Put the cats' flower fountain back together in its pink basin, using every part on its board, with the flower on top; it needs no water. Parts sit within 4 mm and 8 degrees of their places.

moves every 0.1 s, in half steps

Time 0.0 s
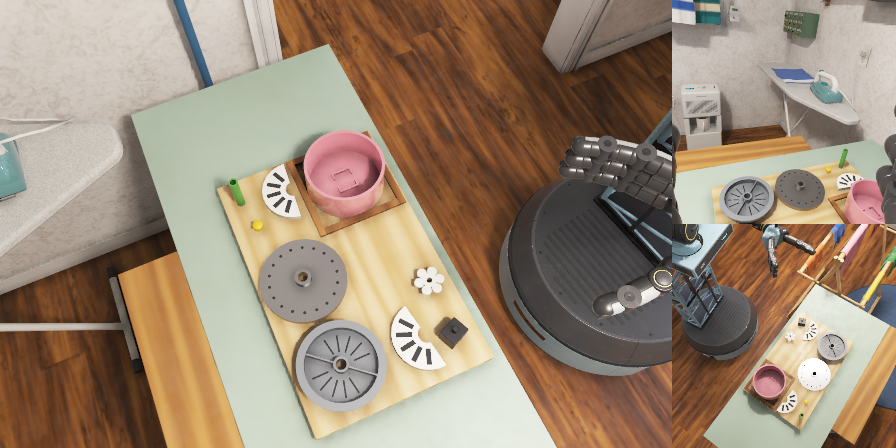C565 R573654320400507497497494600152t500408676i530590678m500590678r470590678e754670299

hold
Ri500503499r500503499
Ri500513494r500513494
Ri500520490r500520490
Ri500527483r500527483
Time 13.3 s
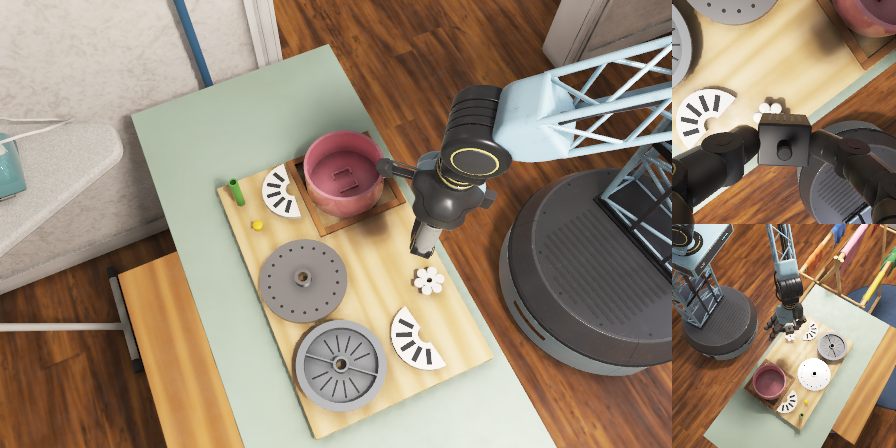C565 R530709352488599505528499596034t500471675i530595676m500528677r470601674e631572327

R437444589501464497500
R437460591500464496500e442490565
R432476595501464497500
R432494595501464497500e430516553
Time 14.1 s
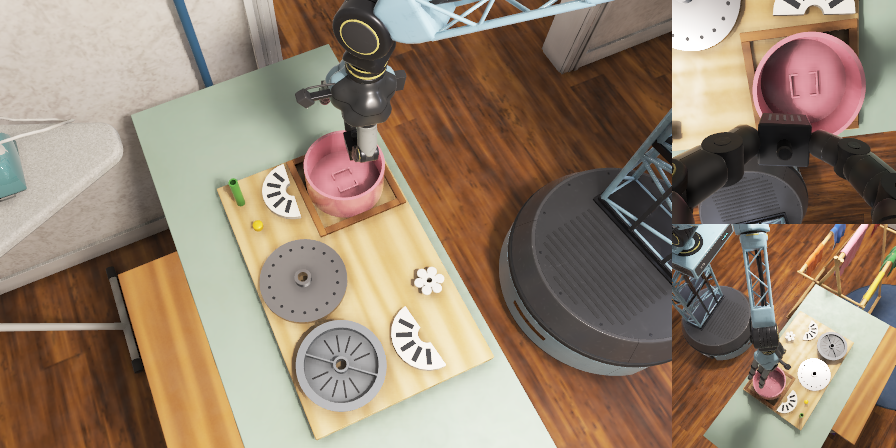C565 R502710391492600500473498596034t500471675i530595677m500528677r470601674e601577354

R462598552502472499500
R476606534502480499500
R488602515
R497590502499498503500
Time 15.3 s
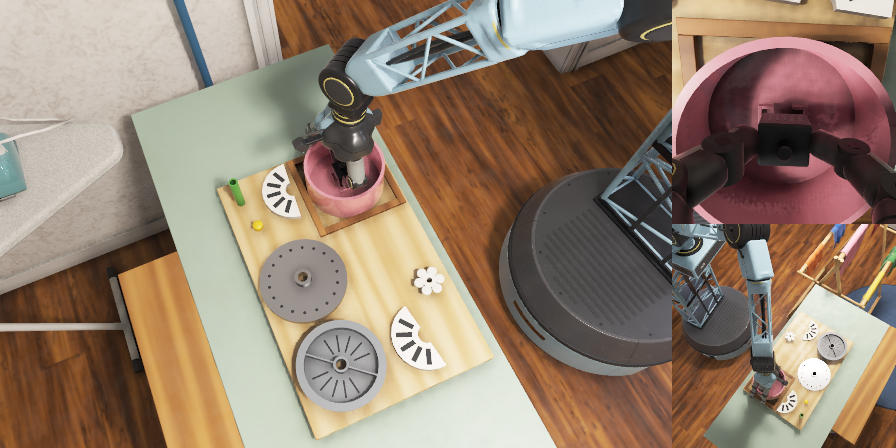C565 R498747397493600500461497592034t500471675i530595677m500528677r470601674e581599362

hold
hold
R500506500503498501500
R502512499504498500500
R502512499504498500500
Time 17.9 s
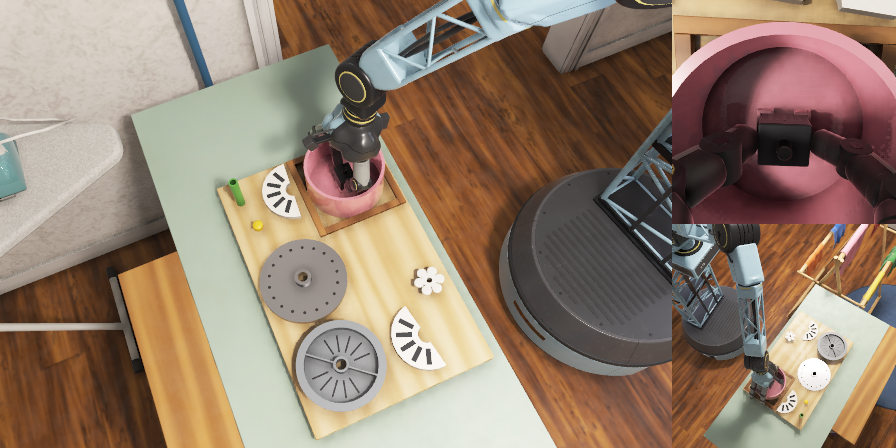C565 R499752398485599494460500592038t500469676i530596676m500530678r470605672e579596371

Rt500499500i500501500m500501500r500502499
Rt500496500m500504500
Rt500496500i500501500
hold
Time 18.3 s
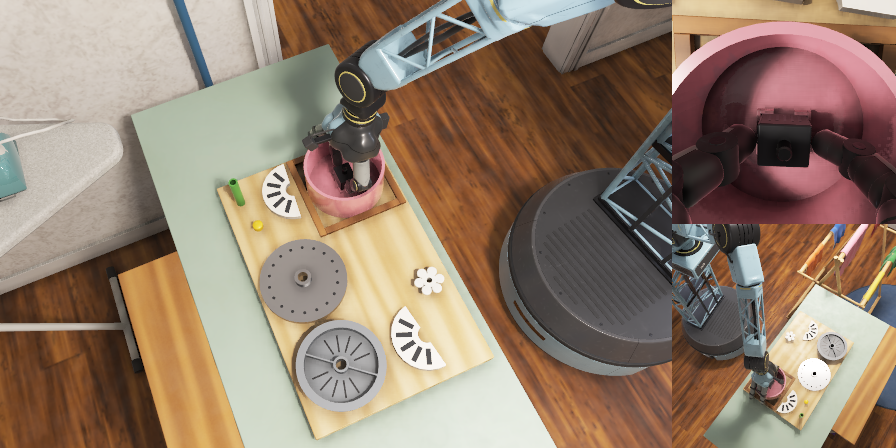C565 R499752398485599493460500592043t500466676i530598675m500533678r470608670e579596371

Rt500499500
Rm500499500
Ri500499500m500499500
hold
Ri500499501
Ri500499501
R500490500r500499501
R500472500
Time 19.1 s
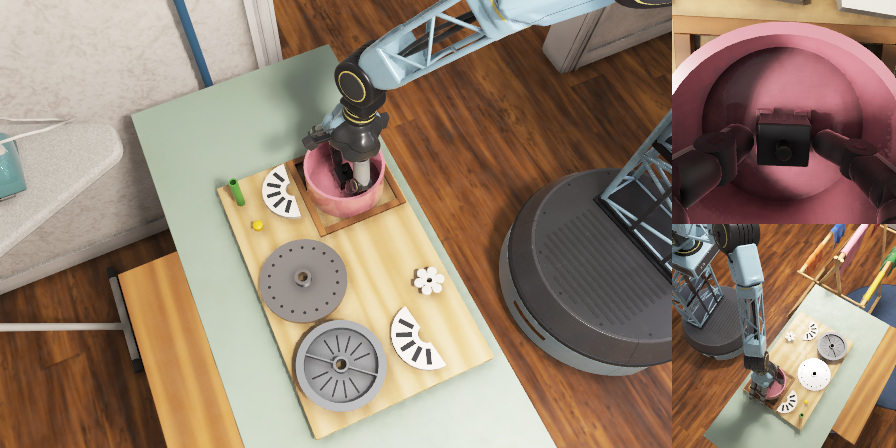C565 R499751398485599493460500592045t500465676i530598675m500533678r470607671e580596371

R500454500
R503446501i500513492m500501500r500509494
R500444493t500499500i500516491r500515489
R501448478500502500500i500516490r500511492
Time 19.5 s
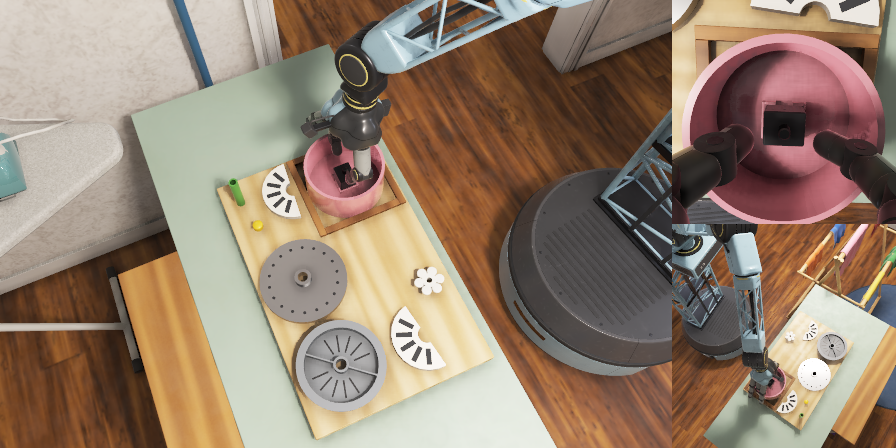C565 R499740397485599493460500592045t500465676i530607670m500533678r470612668e584589370

R503458451499504503500i500514490
R505476421496506509500i500510491r500506495
R505490398495508515500i500510491r500507494
R508502384493510519500i500505496r500506494
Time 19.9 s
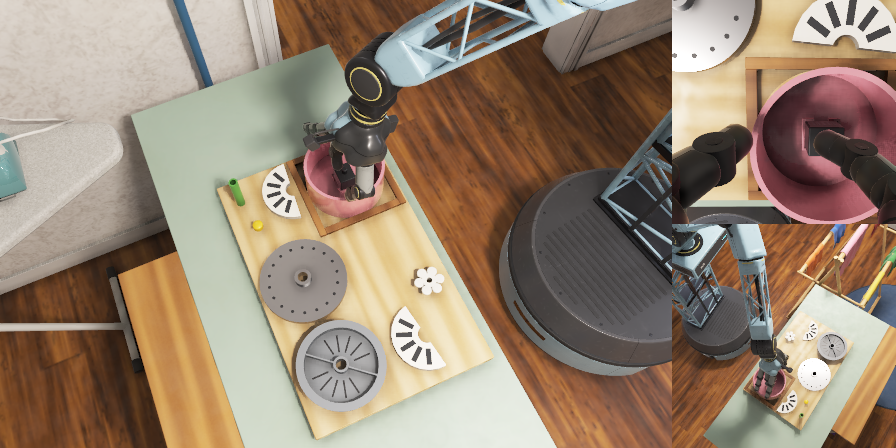C565 R499734382478597492464500593046t500464676i530619662m500533678r470621660e591583363

R509506379493512523500i500505496
R509508379493514523500r500503497e527482476
R506506397494512520500i500504496r500503497
R505506426497508514500r500503497
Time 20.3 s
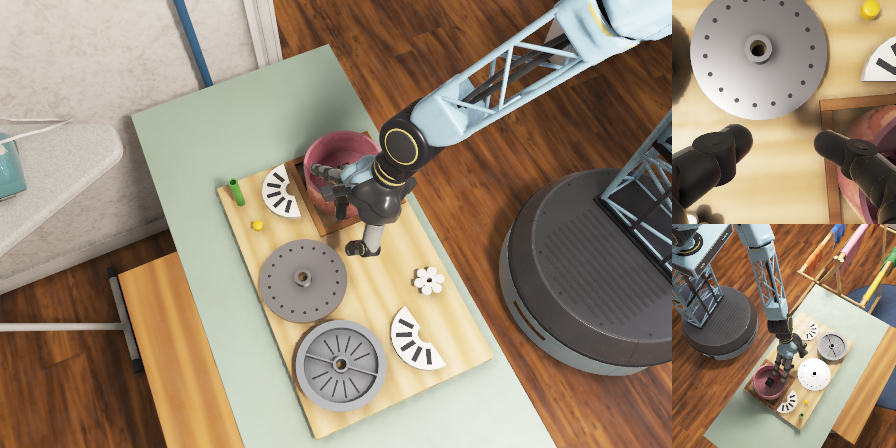C565 R500735358464593490472499596046t500464676i530623659m500533678r470621661e597579358

R503504451497506511500r500503497
R503506456496504509500r500503497e490494532
R501506457496504509500r500503497
R502506454498504508500
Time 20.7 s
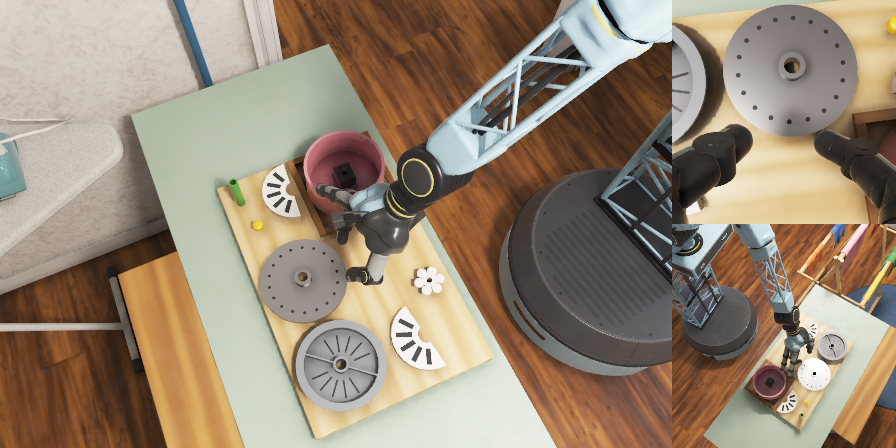C565 R501737346455589491477499597046t500464676i530624657m500533678r470618663e595578364

R500504443497506511500r500503497e468508562
R503506425497506514500r500503497e468518546
R501508419496508517500e472526520
R503514406496510519500r500505496e474538488
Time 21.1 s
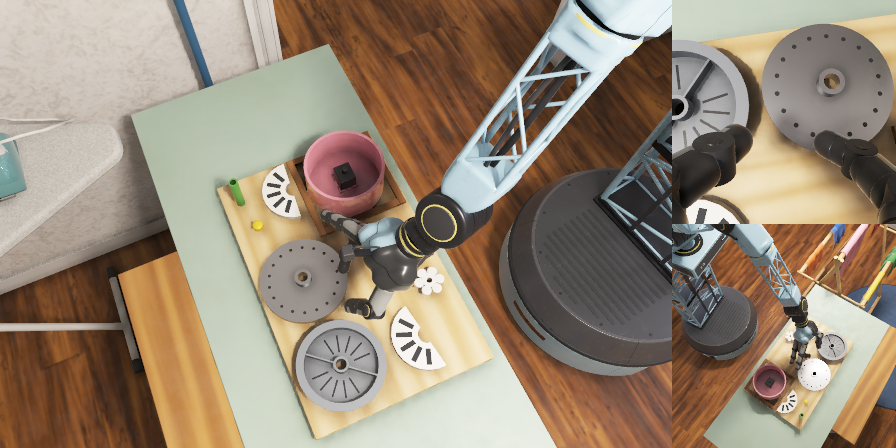C565 R501739331446584492483498599046t500464676i530625657m500534678r470616665e589582371

R504520389496510524500
R504526389497510521500r500506495
R501530403498508515500r500505496
R498530433499504510500r500505496
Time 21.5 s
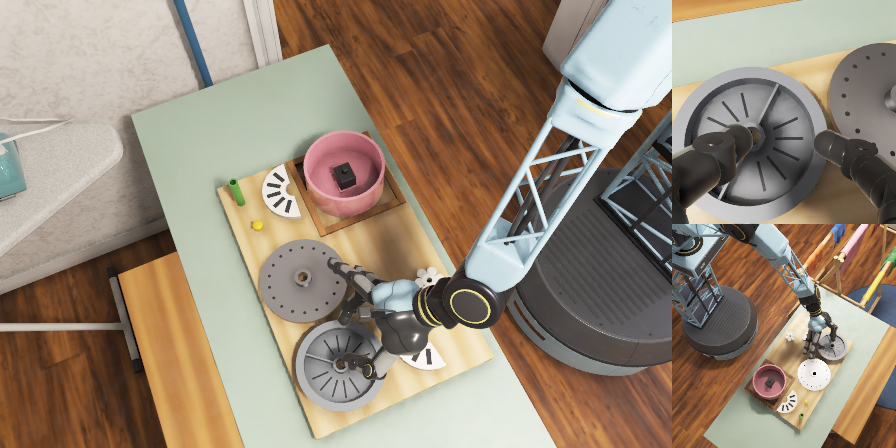C565 R501743311436576495490498599046t500464676i530625657m500534678r470621661e586592360

R496530460
R496522482
hold
R500502500r500502498
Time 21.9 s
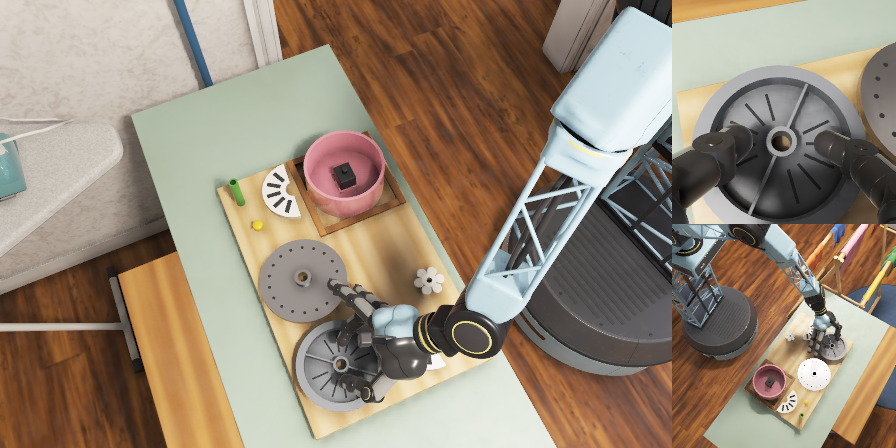C565 R500748303434575496491498600046t500464676i530625657m500534678r470623659e584598355

hold
hold
Rr500503497
R500500500t500501500r500502498
R494512501m500499500
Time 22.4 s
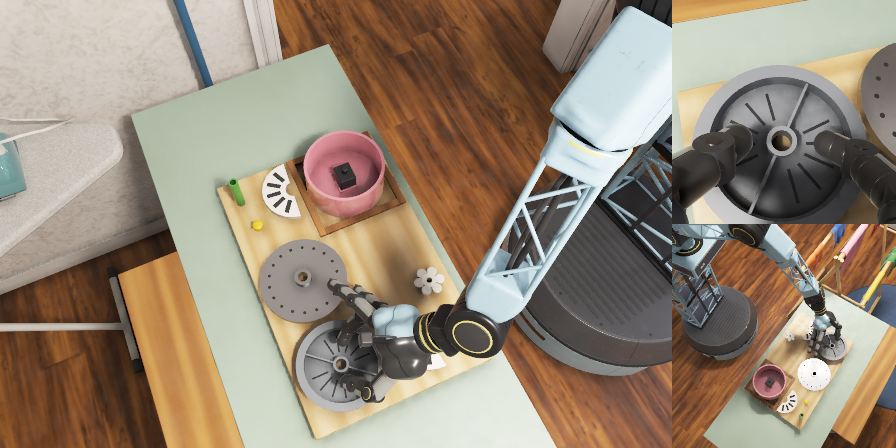C565 R500748303433574496491498600046t500464676i530625657m500534678r470622659e584598356

R488528500t500505499i500497502m500492499r500501499
R488534500499502498500t500502500i500501500m500498500r500503497
R496528500t500504499i500500501m500495499r500502498
R500516500498500501500t500500501i500502499m500502501r500504496
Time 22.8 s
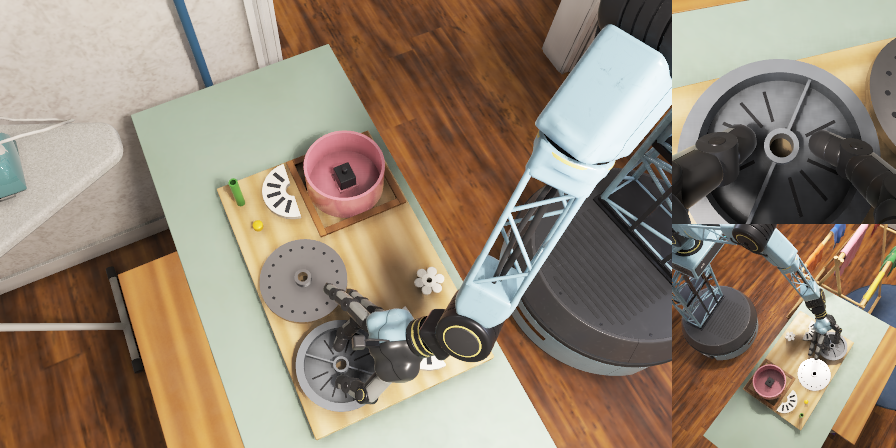C565 R498754303434575496492498600039t500467675i530625657m500529677r470621660e581603355

R500508500r500505496
hold
Rr500503497
hold
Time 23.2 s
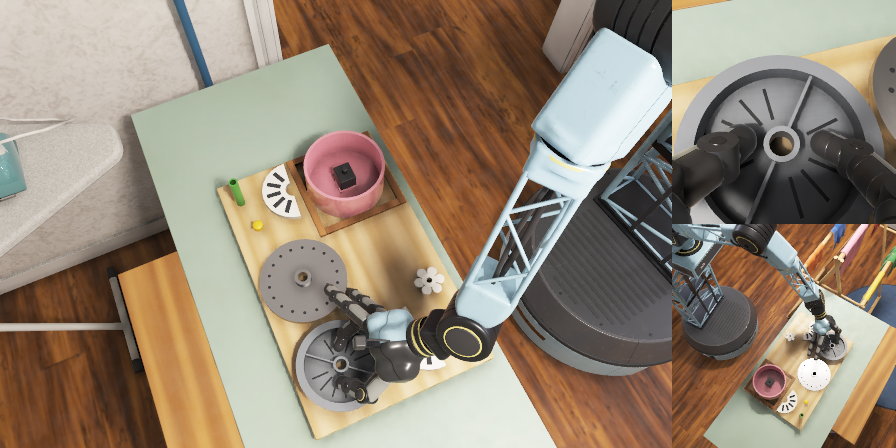C565 R498755303434575495492499600041t500467676i530625657m500531678r470625657e581604355

hold
Rt500503500m500497500
Rt500506500m500495500
Rm500495500
Rt500506500m500495500
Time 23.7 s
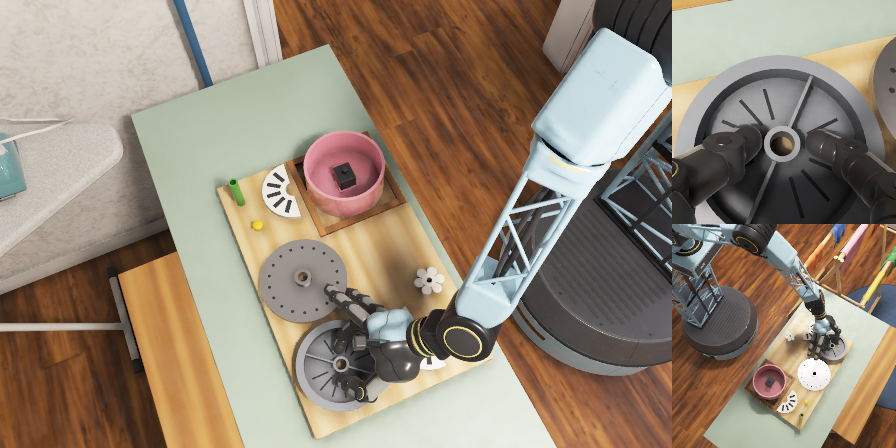C565 R498755303434575495492499600032t500471676i530625657m500526678r470625657e581604355

Rt500506500m500495500
Rt500506500m500495500
Rt500501500m500495500
Rt500502499m500496499
Rt500507497i500498502m500489496r500495504
Rt500512495i500493506m500483493r500493506
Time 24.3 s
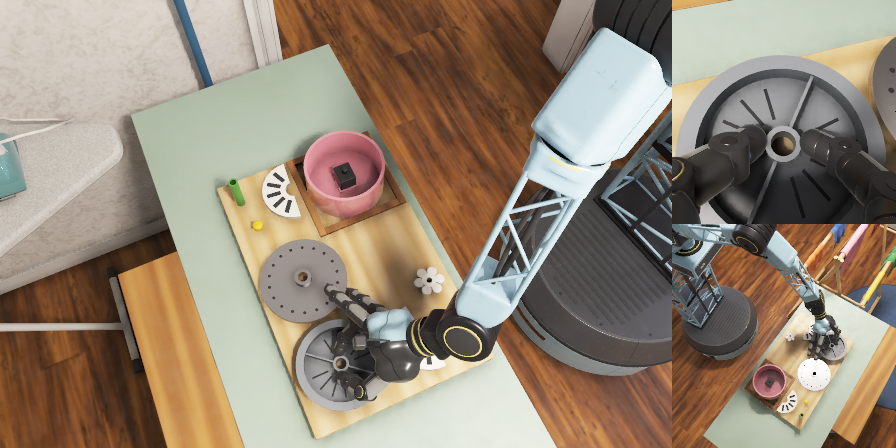C565 R498755303434575495492499600024t500475676i530624657m500522678r470624658e581604355

Rt500508497i500490508m500489496r500493506
Rt500506498i500491507m500492497r500492506
Rt500505499i500492506r500492506
R500500500i500492505r500492506
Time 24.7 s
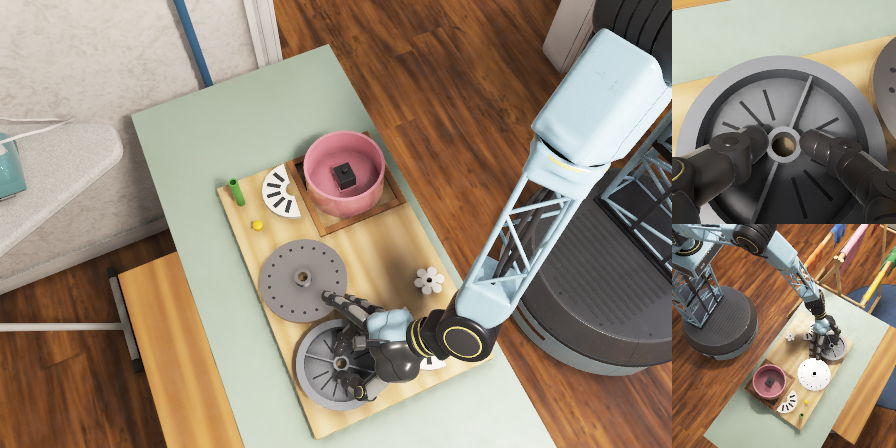C565 R498756303434575495492499600023t500476675i530614666m500522678r470614665e581604355

Ri500492505r500492505
R501494502i500492505r500492505
R501478506i500492505r500492505
R500460519500502500500i500493504r500492505
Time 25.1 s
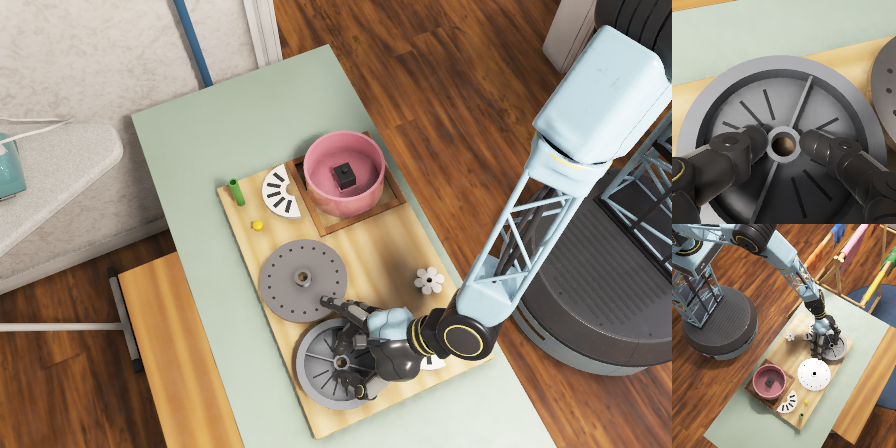C565 R499754304434575495492499600023t500476676i530604672m500522678r470604672e581603356

R500450545500508500500i500496502r500494503
R501452570500516500500t500507498i500498501m500490497r500497501
R501454589500526500500t500508497i500498501m500488496r500498501
R502458600501532502500t500509497i500498501m500486495r500497501
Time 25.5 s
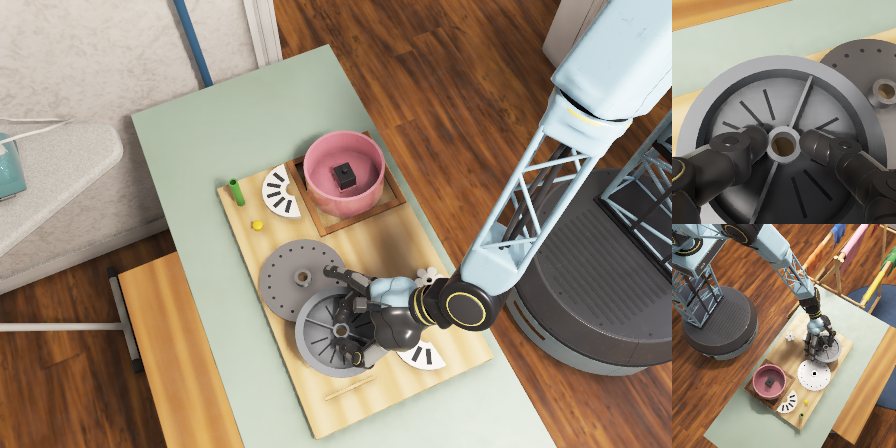C565 R499743318433574503504499600023t500476676i530599675m500522678r470599675e585592362

R501462608501534502500t500510496m500484494
R501466610503536501500t500511496i500498500m500482493
R499470612503536501500t500512496m500481493r500499500
R501474610503536501500i500498501
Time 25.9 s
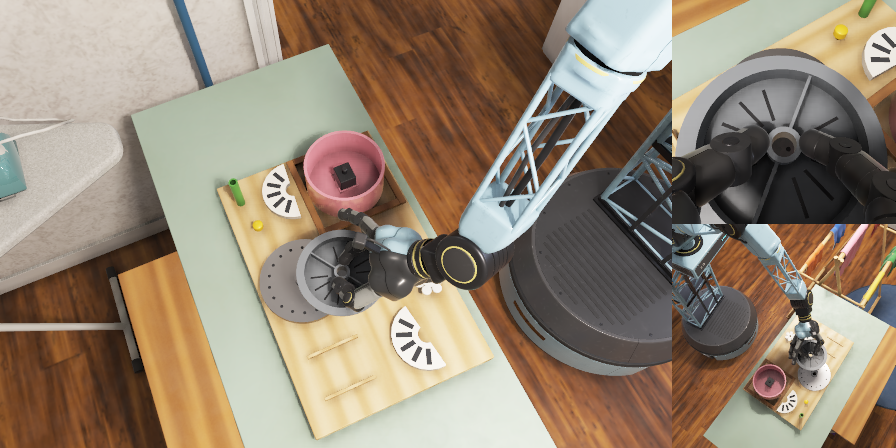C565 R499736342435573520529499596022t500477675i530596675m500522678r470595676e588585368

R500476613503538501500i500498501
R498478614501536502500
R500484613501536502500
R499488616503536501500
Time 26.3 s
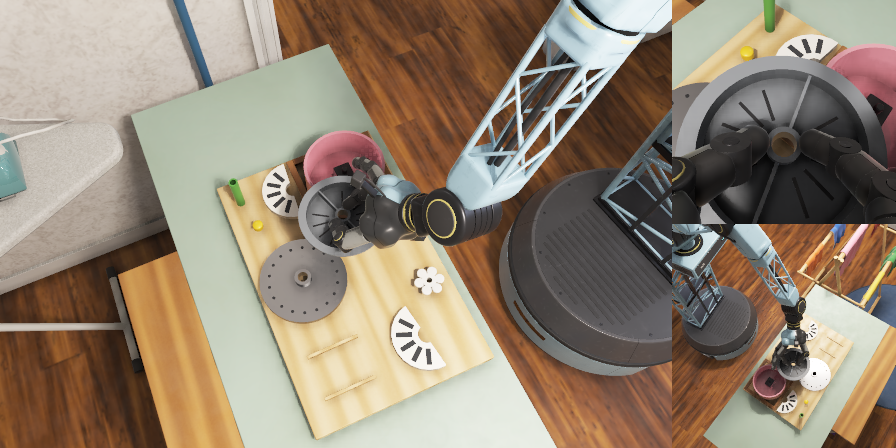C565 R499731367442573537553499585022t500477675i530595676m500522678r470595676e589581374

R500490613503536501500
R499496607503532501500e487504536
R500506594503522501500
R500518575503512501500
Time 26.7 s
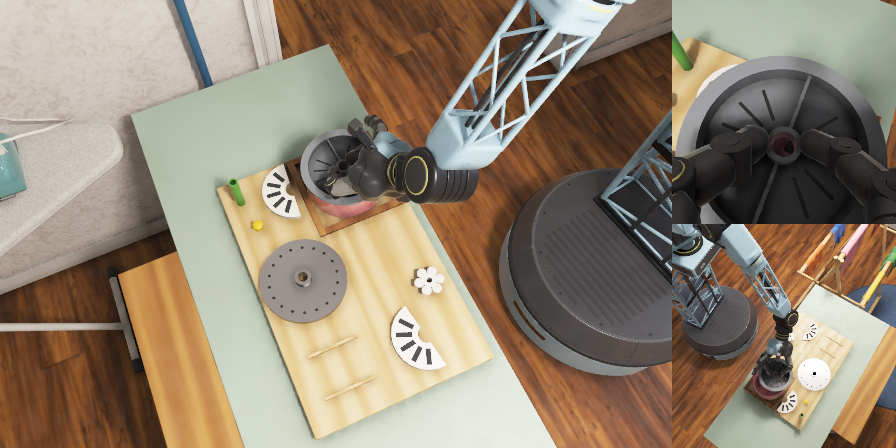C565 R499731390451572550570499571022t500477675i530594676m500522678r470595676e587581382

R500524545503506501500
R500524519
R501516506
R501506502
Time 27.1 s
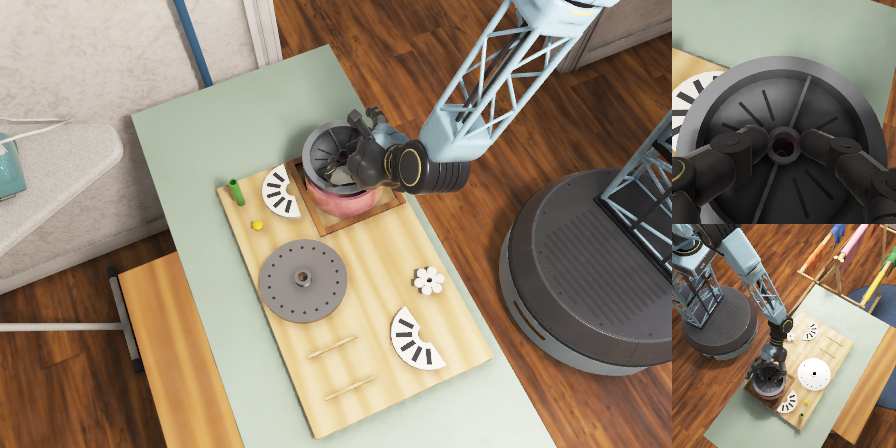C565 R499735397453571552572498569022t500477675i530594676m500522678r470595676e584584383

hold
hold
R500506500498504501500
R499512498497506499500
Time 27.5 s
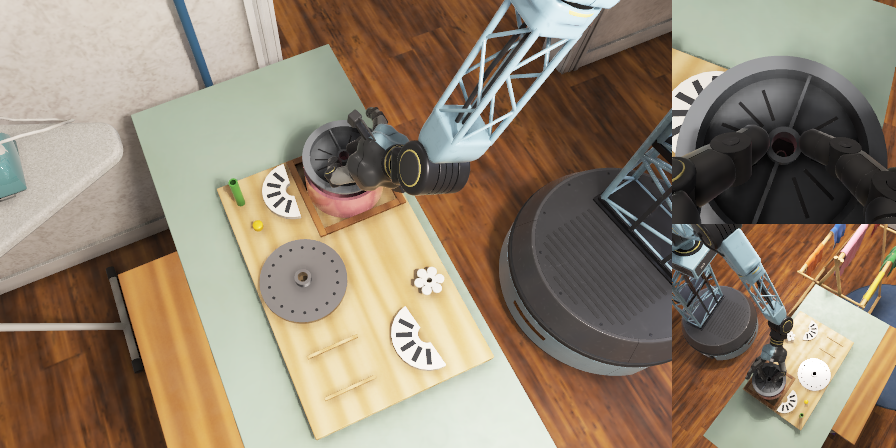C565 R499736397453571552573499568022t500477675i530594676m500522678r470595676e584585383

R499514498
R500512500
R500510500499500498500
R500510500496500498500
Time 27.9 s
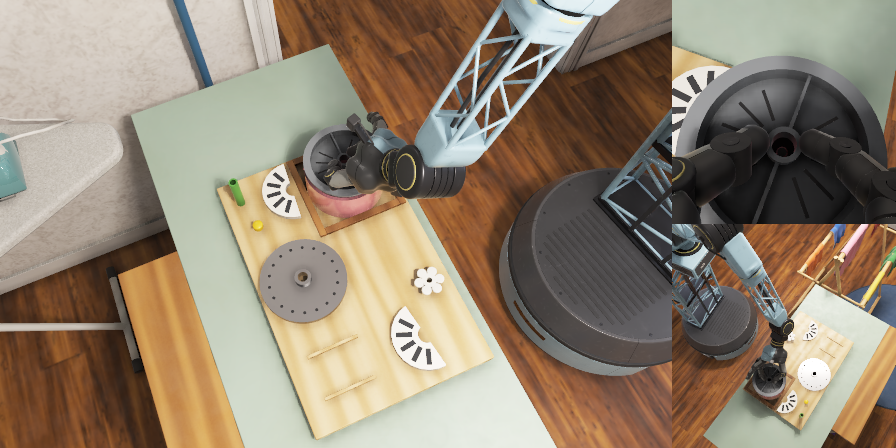C565 R499739396455572552574498567022t500477675i530594676m500522678r470595676e582587383

R500514500495500496500
R501514502
R498512501
R500508500
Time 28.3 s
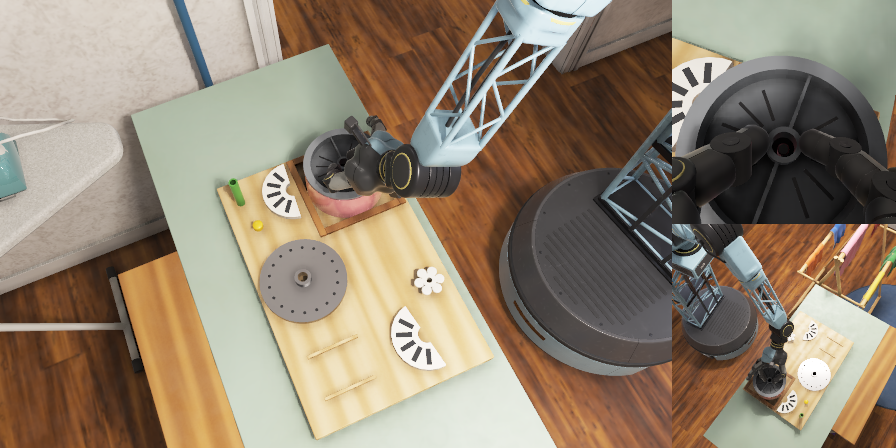C565 R499742397456574551574498567022t500477675i530594676m500522678r470595676e581589384

R501504502
R501504502
hold
hold
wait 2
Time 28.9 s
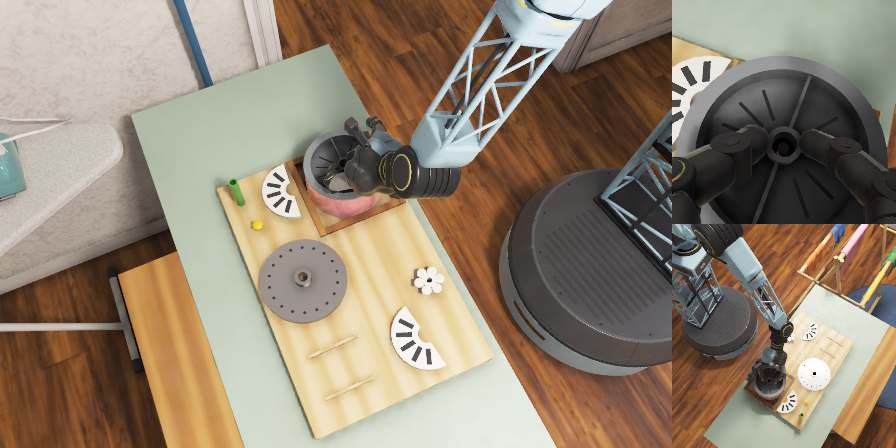C565 R499743397456574550574499567023t500476676i530594676m500523678r470595676e581589384

Rt500506499m500490497
Rt500501500m500499500
Rt500499500m500501500
hold
R500502500t500499500m500500499
Rt500498500m500501500
Rt500494500i500502499m500505500r500502499
Rt500491500i500515492m500507500r500514492
Rt500490500i500520489m500505500r500520489
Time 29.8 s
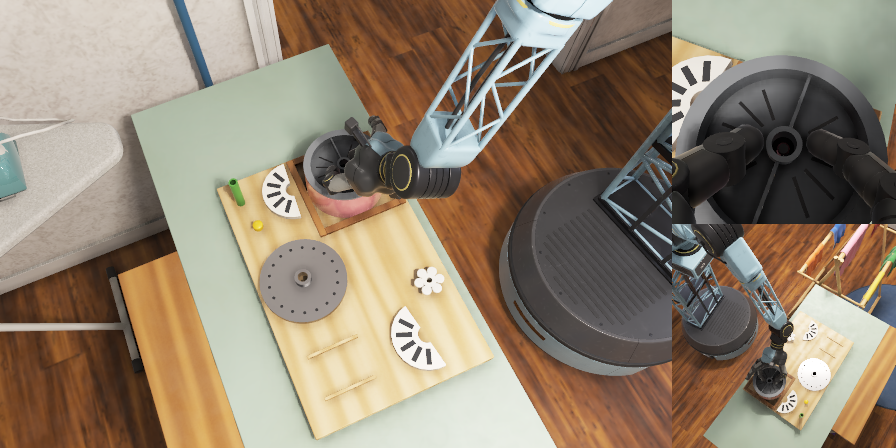C565 R499743397456574551574499567032t500472675i530599674m500528678r470599674e581589384

Rt500491501i500520488r500518489
Rt500493501i500515489r500513491
Ri500510492r500511492
R502490499r500508494
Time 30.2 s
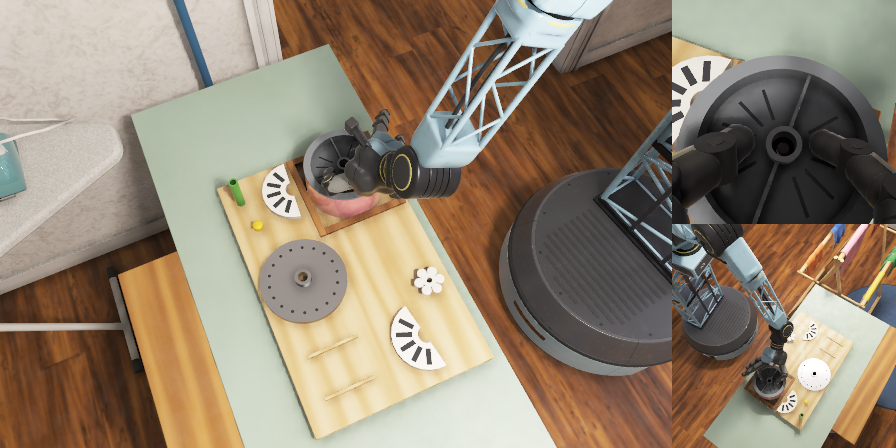C565 R499743397456574550574499567042t500465676i530620661m500530678r470622659e581589384

R504468495i500505496r500504496
R507452493t500502500i500503497r500501499
R510450489t500504500r500503497
R508466490i500503497r500503497
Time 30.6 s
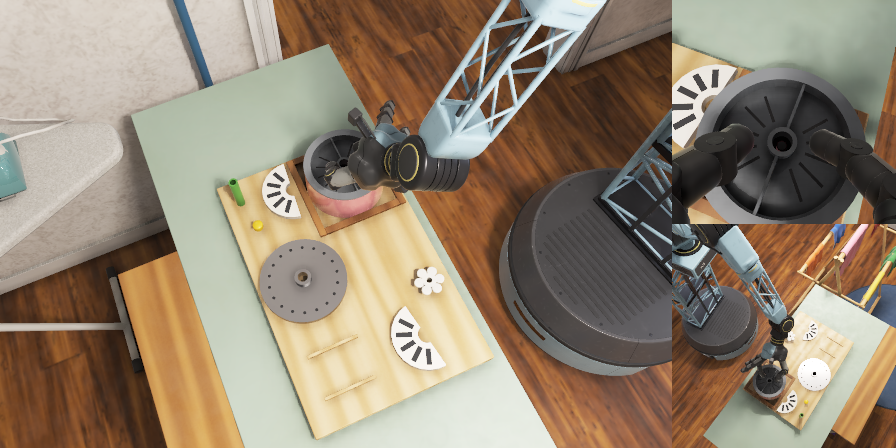C565 R501733395456574550574499567041t500466676i530622660m500530678r470622660e585583385

Rt500503500r500504496
R500498500
Rr500503497
hold
Rt500497501m500503501
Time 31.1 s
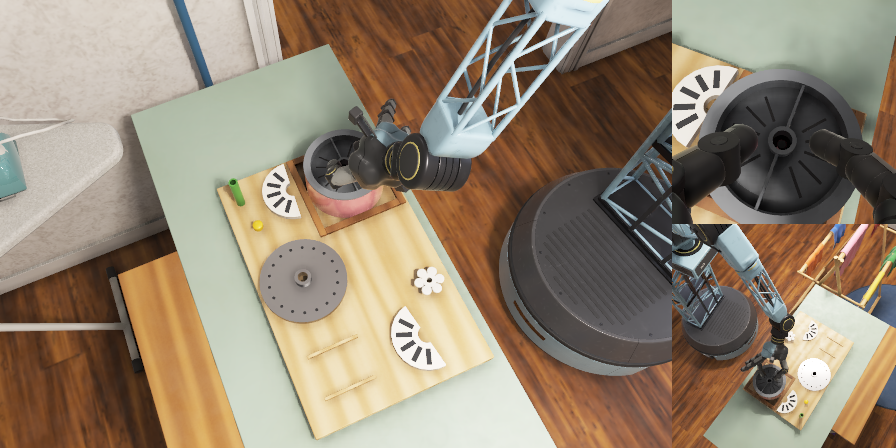C565 R501733394456574550574498567039t500468676i530622659m500530678r470621660e586581385

Rt500483505m500517504
Rt500461506m500539505r500503497
Rt500448500m500546501
Rt500456495m500541495
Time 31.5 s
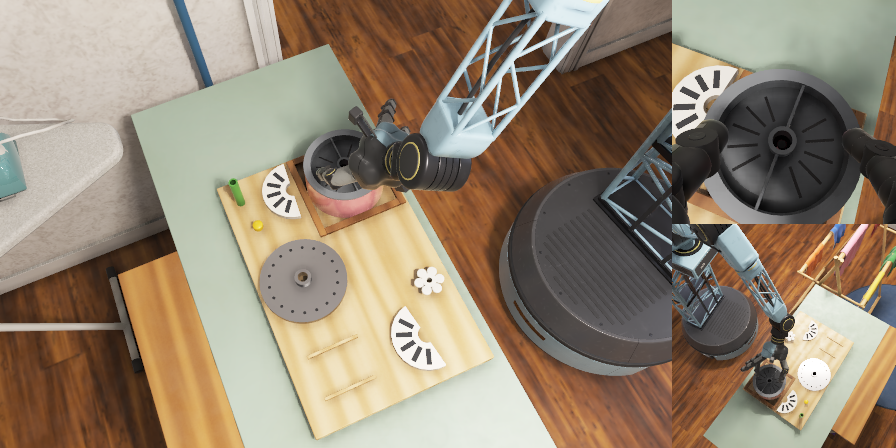C565 R501733394456574551574498567108t500435683i530622659m500566684r470619662e586581385

Rt500474494m500525494r500503497
hold
Rt500494498m500505499r500503497
Rr500503497
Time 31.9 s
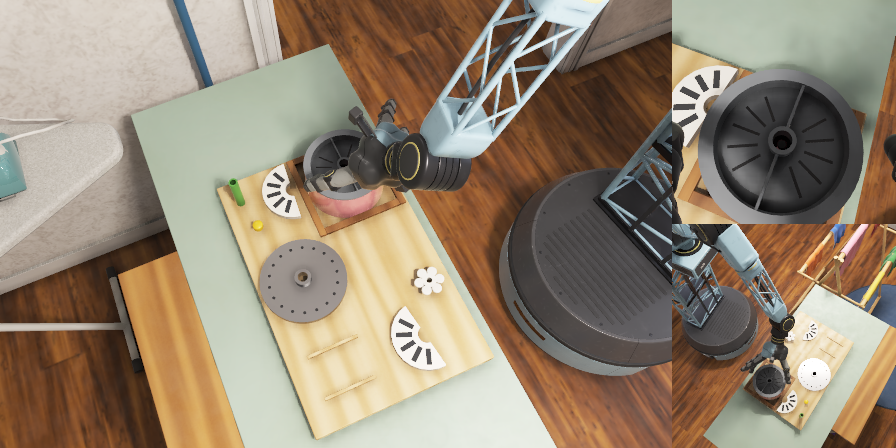C565 R501733394456574551574498567152t500409677i530622659m500590678r470617663e586581385

R504498491500498500500t500501499i500502498m500496500r500507494
R509498473499494498500t500506499m500491500r500508493
R516498457496482498500t500509500m500489500
R518500449494468494500t500510499i500503497m500490499
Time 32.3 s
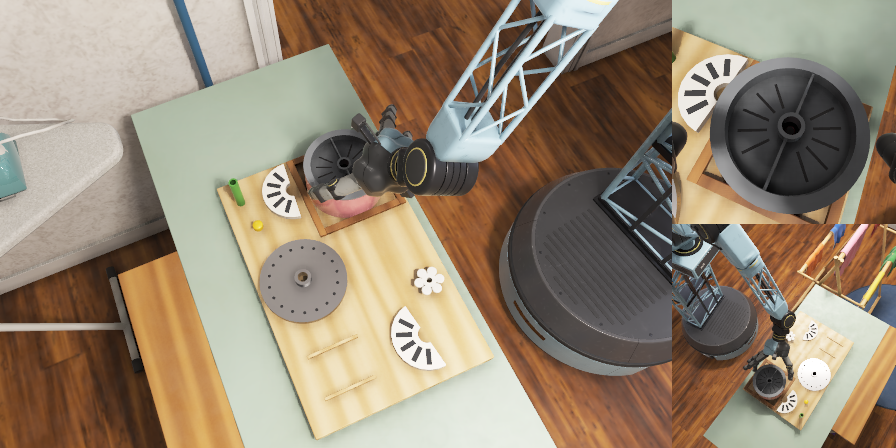C565 R502732390455575548571498570147t500413676i530621660m500583678r470621661e588580383

R520500445492456491500t500510500m500490500
R518500446491446489500t500508500m500490500
R519500448492438486500t500507500m500490500
R519502451493436485500t500506500m500489500
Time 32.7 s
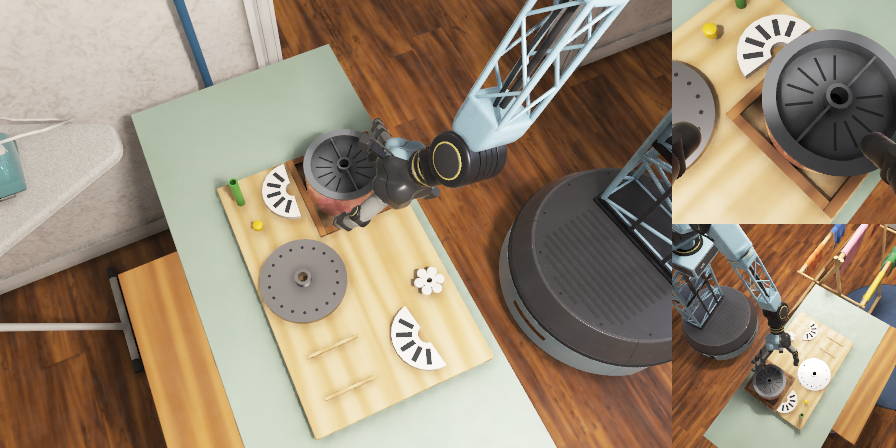C565 R507732377446581523537498593121t500425677i530621661m500569678r470621660e592574387

R519504451495438484500t500507499m500489500e510484543
R516504450497438483500t500508499m500489500
R516502450497438483500t500508499m500489500
R515504448499436484500t500508500m500489500
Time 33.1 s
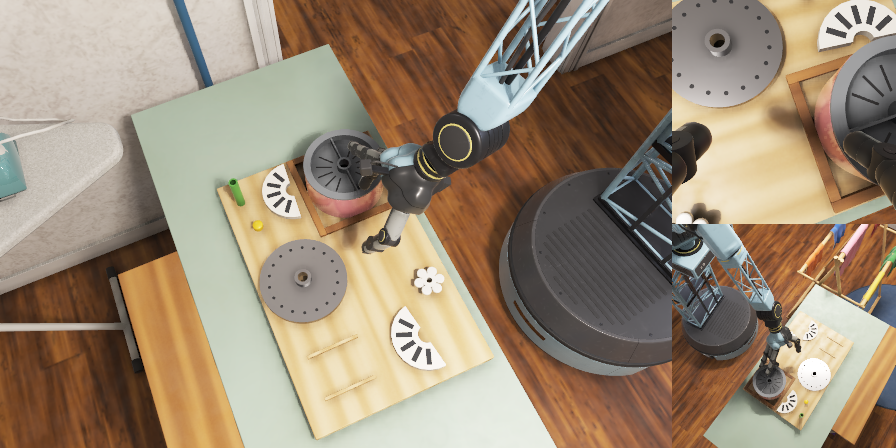C565 R510733367450587500497498600101t500432676i530621661m500557678r470621660e594571392

R517506447502436485500t500509500m500489496
R515506448504438483500t500509500m500488491
R514506447507438484500t500510500m500491489
R514508447508438486500t500510500
